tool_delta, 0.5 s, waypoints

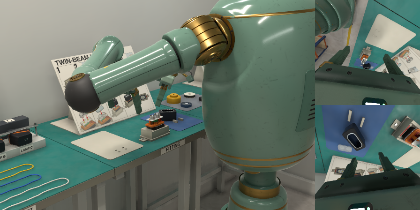R 6 513 1662, -34 94 3, -9 0 -100, 64. L -106 435 1340, 19 93 30, -84 0 54, 99. Base. Camera 605, 0 31 95, 100 0 0

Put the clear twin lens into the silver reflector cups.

R513417541521499556500 B500500500
